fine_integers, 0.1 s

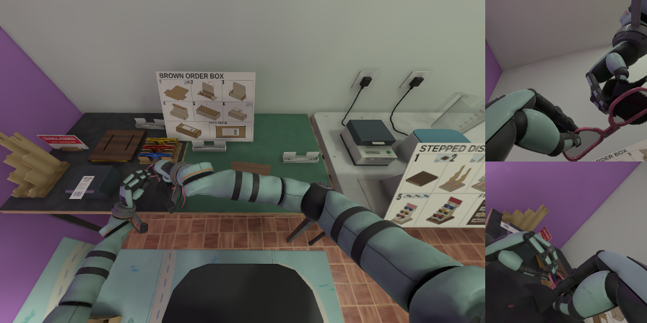R 420 248 885, 18 40 -90, 56 72 42, 0, tips 11 33 104, 19 42 105, 4 41 105. L 436 308 872, 83 -56 2, -5 -11 -99, 0, tips 13 -34 105, 18 -43 106, 4 -45 105. Base. Head 0 45. Camera 150 0 1340, 59 0 -81, 0 -100 0
42030,24821,88532,9474,28693,6859,0,1137,3283,10405,1860,4192,10541,394,4114,10546,43589,30833,87246,-9687,15875,-17232,0,1290,-3368,10451,1784,-4347,10555,365,-4504,10528,0,0,0,14,7859

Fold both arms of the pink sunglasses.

41507,24629,88105,9486,28683,6863,0,1387,4226,10077,1663,3239,10193,420,3686,10390,43605,30720,87314,-9677,15874,-17267,58,1889,-6092,9046,1579,-2477,9582,376,-3614,10082,0,7,-1,17,7855
